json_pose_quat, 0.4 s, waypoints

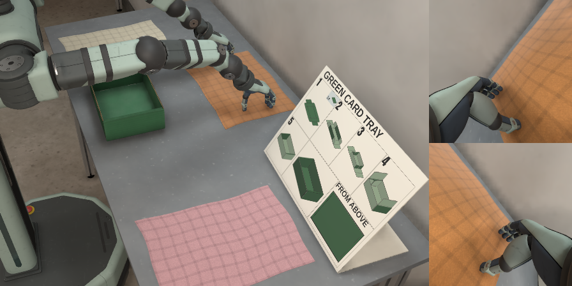R 717 -114 19, 2 0 -100, 100 8 2, 66, tips 13 0 105, 18 79 106, 3 79 105, -11 79 102. L 691 154 21, 4 0 -100, -100 -8 -4, 66, tips 13 0 104, 18 -78 105, 4 -79 105, -10 -79 102. Base. Camera 187 -1219 982, 25 69 -68, 95 -32 2
{"right": {"position": [0.717, -0.114, 0.019], "rotation": [0.009, 0.679, 0.734, 0.008], "gripper": 0.066, "thumb": [0.013, 0.000, 0.105], "index": [0.018, 0.079, 0.106], "middle": [0.003, 0.079, 0.105], "ring": [-0.011, 0.079, 0.102]}, "left": {"position": [0.691, 0.154, 0.021], "rotation": [0.012, -0.735, 0.678, -0.013], "gripper": 0.066, "thumb": [0.013, 0.000, 0.104], "index": [0.018, -0.078, 0.105], "middle": [0.004, -0.079, 0.105], "ring": [-0.010, -0.079, 0.102]}, "base": [0.000, 0.000, 0.000]}

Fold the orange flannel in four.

{"right": {"position": [0.717, -0.114, 0.015], "ring": [-0.011, 0.078, 0.102]}, "left": {"position": [0.691, 0.154, 0.018], "gripper": 0.065}}
